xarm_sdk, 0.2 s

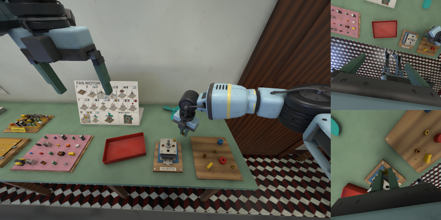R 499 -82 129, 0 -1 -100, -56 -83 1, 14. L 377 212 463, 0 0 -100, 0 -100 0, 110. Base. Head 2 42. Camera 147 3 606, 74 3 -67, 3 -100 0
right.set_servo_cartesian([498.5, -82.0, 129.2, 179.5, -0.3, -34.2])
right.set_gripper_position(110)
left.set_servo_cartesian([377.2, 212.1, 463.0, 179.9, 0.1, 0.1])
left.set_gripper_position(850)
base.move(0.0, 0.0, 0.0)
head.move(1.9, 42.1)

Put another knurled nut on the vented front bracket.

right.set_servo_cartesian([491.2, -48.5, 138.4, 179.6, 0.4, -8.6])
right.set_gripper_position(83)
left.set_servo_cartesian([376.9, 211.9, 463.3, 179.9, 0.1, 0.1])
